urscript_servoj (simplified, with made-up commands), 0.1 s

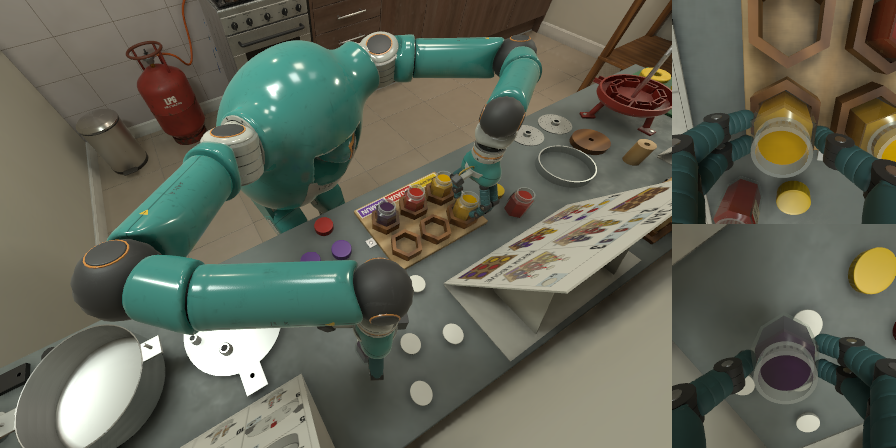R joints 127 87 -91 106 106 -86 -90, 501 -301 903, -1 -1 -100, -71 71 0, 44, tips 0 -30 145, 12 31 146, -12 31 146. L joints 108 61 -63 115 94 -95 60, 466 119 872, 3 -1 -100, -95 31 -4, 44, tips 0 30 145, 12 -31 146, -12 -31 146. Torso joints 357. Base. Camera 571 -420 1464, -42 39 -82, 74 67 -6
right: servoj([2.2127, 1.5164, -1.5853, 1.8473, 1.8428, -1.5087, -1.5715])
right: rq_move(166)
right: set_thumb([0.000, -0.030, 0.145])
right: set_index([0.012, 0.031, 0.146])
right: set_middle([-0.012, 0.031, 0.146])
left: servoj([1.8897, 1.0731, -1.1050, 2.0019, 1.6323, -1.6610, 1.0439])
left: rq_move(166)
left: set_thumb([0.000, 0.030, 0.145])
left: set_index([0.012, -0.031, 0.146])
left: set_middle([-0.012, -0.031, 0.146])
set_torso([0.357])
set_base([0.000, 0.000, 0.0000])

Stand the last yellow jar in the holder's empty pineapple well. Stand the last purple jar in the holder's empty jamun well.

right: servoj([2.2137, 1.5170, -1.5846, 1.8477, 1.8435, -1.5100, -1.5714])
right: rq_move(195)
right: set_thumb([0.000, -0.006, 0.137])
right: set_index([0.012, 0.011, 0.141])
right: set_middle([-0.012, 0.010, 0.141])
left: servoj([1.8806, 1.0712, -1.1092, 2.0044, 1.6216, -1.6538, 1.0449])
left: rq_move(196)
left: set_thumb([0.000, 0.005, 0.137])
left: set_index([0.012, -0.011, 0.141])
left: set_middle([-0.012, -0.010, 0.141])
set_base([0.000, 0.000, -0.0002])
